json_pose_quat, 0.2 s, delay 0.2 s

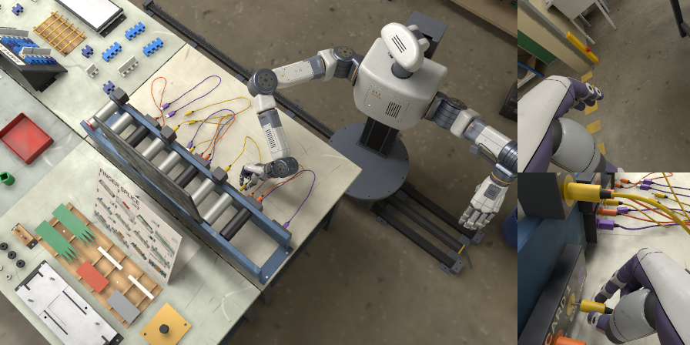R 641 -330 58, 57 -16 -80, -27 -96 -1, 4, tips 16 32 125, 16 56 126, 7 45 63, -10 43 56, -22 41 51. L 451 399 417, 0 0 -100, -100 0 0, 96, tips 15 12 123, 21 -106 124, 4 -106 125, -13 -107 122, -28 -104 102. Base. Camera 1171 133 1880, -31 -22 -93, -52 85 -3
{"right": {"position": [0.641, -0.330, 0.058], "rotation": [0.040, 0.941, -0.131, 0.310], "gripper": 0.004, "thumb": [0.016, 0.032, 0.125], "index": [0.016, 0.056, 0.126], "middle": [0.007, 0.045, 0.063], "ring": [-0.010, 0.043, 0.056], "little": [-0.022, 0.041, 0.051]}, "left": {"position": [0.451, 0.399, 0.417], "rotation": [0.000, 0.708, -0.707, 0.000], "gripper": 0.096, "thumb": [0.015, 0.012, 0.123], "index": [0.021, -0.106, 0.124], "middle": [0.004, -0.106, 0.125], "ring": [-0.013, -0.107, 0.122], "little": [-0.028, -0.104, 0.102]}, "base": [0.000, 0.000, 0.000]}

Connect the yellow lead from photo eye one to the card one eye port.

{"right": {"position": [0.647, -0.331, 0.058], "rotation": [0.042, 0.940, -0.135, 0.310], "gripper": 0.000, "thumb": [0.018, 0.044, 0.121], "index": [0.018, 0.044, 0.122], "little": [-0.021, 0.041, 0.051]}, "left": {"position": [0.450, 0.399, 0.417]}}
